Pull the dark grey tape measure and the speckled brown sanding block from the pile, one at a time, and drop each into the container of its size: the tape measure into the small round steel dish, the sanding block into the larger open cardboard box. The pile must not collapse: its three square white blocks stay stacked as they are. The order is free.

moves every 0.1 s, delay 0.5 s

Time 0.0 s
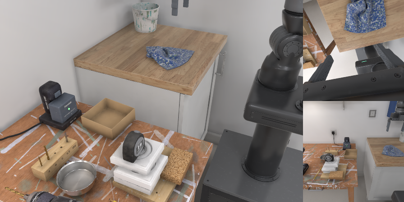C534 R527577514500600500545500589110e625500503

hold
R498501493499497500500
R495504483498494501493
R492508471497489502500
R489510461496485503489
R486511454495483504500
R486512451495482504491
R486513451495482504500
R486512451495482505495
R486512451495482505500
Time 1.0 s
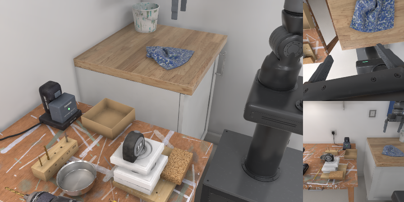C534 R523580503498600496531505595103e623500502

R486511451495481506496
R486512451496482506500
R486512451496482507495
R486512451496482507500
R486512451496482507496
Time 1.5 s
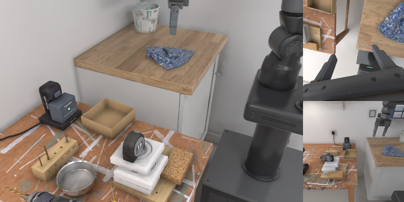C534 R516587477493599486498514599089e615501500

R486511451496482508500
R486511452496482508495
R486512452497483508500
R485512451497483509496
R486512450497483509500
